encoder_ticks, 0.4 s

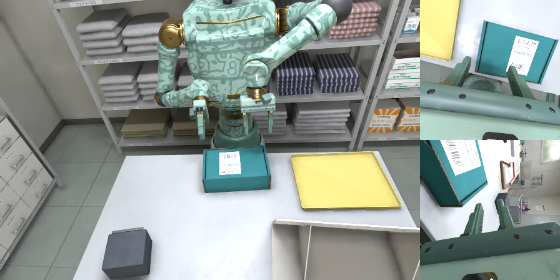R joints 8 22 -43 137 -7 -88 -18, 439 -128 147, 93 2 -37, 37 1 93, 27. L joints 125 19 -124 108 109 -69 106, 493 79 195, 30 0 -95, 2 -100 0, 70. Torso joints 337. Base. Camera 1234 9 827, -74 -10 -66, -3 99 -11
2134,2299,1561,3610,1970,1052,1843,27,3468,2265,642,3276,3292,1266,3250,70,337,0,0,2048

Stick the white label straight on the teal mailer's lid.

2159,2291,1677,3663,2193,931,1775,69,3479,2290,640,3284,3303,1257,3231,70,337,0,0,2048
